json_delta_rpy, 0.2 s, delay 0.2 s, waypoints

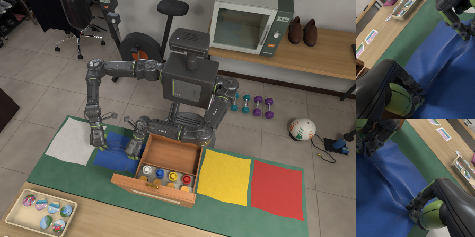R 473 -352 775, 0 1 -100, 92 40 0, 0, tips 16 42 123, 25 51 126, 7 49 124, -10 43 56, -22 42 51. L 470 -187 774, 1 0 -100, -96 29 -1, 0, tips 16 -34 123, 21 -47 125, 3 -45 124, -13 -47 122, -28 -49 110. Base. Camera 844 170 1864, -52 -15 -84, -29 96 1

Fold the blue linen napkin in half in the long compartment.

{"right": {"position": {"x": 1.0, "y": 0.5, "z": 9.0}, "rotation": {"roll": -0.1, "pitch": -0.1, "yaw": -0.1}, "thumb": {"thumb_x": 3.8, "thumb_y": 29.0, "thumb_z": -14.6}, "index": {"index_x": -6.8, "index_y": -19.0, "index_z": -8.3}, "middle": {"middle_x": -2.1, "middle_y": -11.6, "middle_z": -7.6}, "ring": {"ring_x": -0.1, "ring_y": 0.2, "ring_z": -0.1}, "little": {"little_x": 0.8, "little_y": -1.2, "little_z": 1.6}}, "left": {"position": {"x": -0.8, "y": 0.0, "z": 6.7}, "rotation": {"roll": 0.1, "pitch": -0.2, "yaw": 0.0}, "thumb": {"thumb_x": 3.0, "thumb_y": -30.3, "thumb_z": -13.1}, "index": {"index_x": -2.0, "index_y": 18.7, "index_z": -8.9}, "middle": {"middle_x": 2.4, "middle_y": 7.6, "middle_z": -3.9}, "ring": {"ring_x": 0.0, "ring_y": -0.7, "ring_z": 0.0}, "little": {"little_x": 0.5, "little_y": -0.9, "little_z": 0.0}}}
